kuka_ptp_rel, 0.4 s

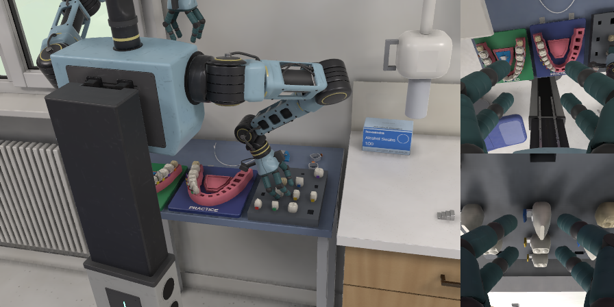R joints 76 47 -127 119 -131 82 -100, 319 -275 58, 6 -44 -90, 99 14 0, 36, tips 18 -26 131, 19 26 131, -19 27 131, -19 -28 131. L joints 116 25 -86 91 -66 104 -20, 432 61 480, 0 0 -100, 0 -100 0, 50, tips 19 33 131, 19 -33 131, -19 -33 131, -19 33 131. Torso joints 855. Base. Camera -851 -679 913, 78 38 -50, 40 -91 -8

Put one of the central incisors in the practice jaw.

R: PTP_REL {A1 -0.26, A2 -0.17, A3 -0.07, A4 -0.41, A5 -0.17, A6 -0.27, A7 0.03}
R: GRIP(23.5)
R: SET_thumb({thumb_x 0.0, thumb_y 5.6, thumb_z -0.2})
R: SET_index({index_x 0.0, index_y -5.4, index_z 0.0})
R: SET_middle({middle_x 0.0, middle_y -5.4, middle_z 0.0})
R: SET_ring({ring_x 0.0, ring_y 4.1, ring_z 0.0})
L: GRIP(50.2)
